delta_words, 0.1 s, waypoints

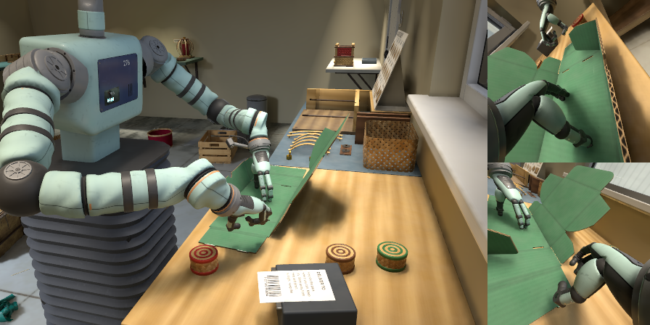R 1 432 750, -3 92 39, 96 -8 26, 22, tips 14 15 91, 14 64 92, 5 36 63. L 39 466 1002, 2 100 -2, -25 3 97, 81, tips 13 7 103, 18 -85 105, 3 -87 105. Base. Camera 1279, -1 35 94, 100 2 0

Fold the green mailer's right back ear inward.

R right 9 down 8 near 2 tipaway 3 cw 8 tipleft 3 open 1t500500500i500500500m500501500 L down 11 tipaway 1 tipleft 1 close 2t506496501i500500500m498495501 B500500500
